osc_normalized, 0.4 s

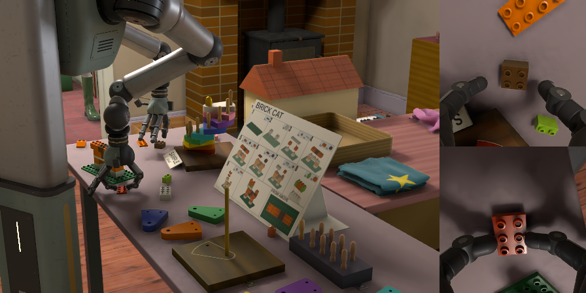R 211 -29 7, 0 -1 -100, -60 80 0, 25, tips 0 -24 129, 23 91 138, 0 19 130, -23 94 136. L 614 109 44, -8 -2 -100, 99 13 -9, 54, tips 0 37 145, 23 -102 129, 0 -35 147, -23 -98 133. Base. Camera -1201 -1186 757, 82 47 -32, 50 -87 -1

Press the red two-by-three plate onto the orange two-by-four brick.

[0.074, 0.083, 0.265, 0.003, 0.002, 0.218, 0.84, 0.000, 0.006, -0.002, 0.000, -0.009, 0.007, 0.000, -0.008, -0.007, 0.000, 0.015, -0.010, 0.000, 0.000, 0.000, 0.000, 0.000, 0.000, 0.15, 0.000, 0.000, 0.000, 0.000, 0.000, 0.000, 0.000, 0.000, 0.000, 0.000, 0.000, 0.000, 0.000, 0.000, 0.000]
